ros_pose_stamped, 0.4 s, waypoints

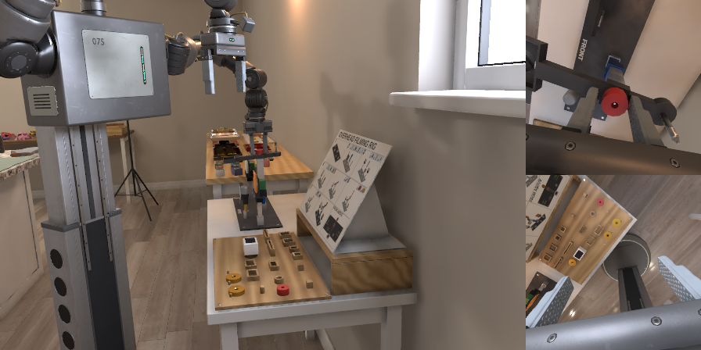R 457 28 508, 0 0 -100, 0 -100 0, 110. L 114 676 251, 0 1 -100, 69 72 1, 40. Base. Camera 1091 -810 512, -53 82 -20, 84 54 -4
right_pose: {position: {x: 0.4565, y: 0.0281, z: 0.5084}, orientation: {x: 1.000, y: 0.000, z: 0.000, w: 0.000}}
right_gripper: {position: 0.1100}
left_pose: {position: {x: 0.1138, y: 0.6761, z: 0.2513}, orientation: {x: -0.373, y: -0.928, z: -0.006, w: 0.001}}
left_gripper: {position: 0.0400}
base: {forward: 0.0000, left: 0.0000, turn_left: 0.000}

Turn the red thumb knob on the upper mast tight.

right_pose: {position: {x: 0.4562, y: 0.0277, z: 0.5083}, orientation: {x: 1.000, y: 0.000, z: 0.000, w: 0.000}}
left_pose: {position: {x: 0.1140, y: 0.6763, z: 0.2516}, orientation: {x: 0.072, y: -0.997, z: -0.005, w: -0.002}}
base: {forward: 0.0003, left: 0.0000, turn_left: 0.000}
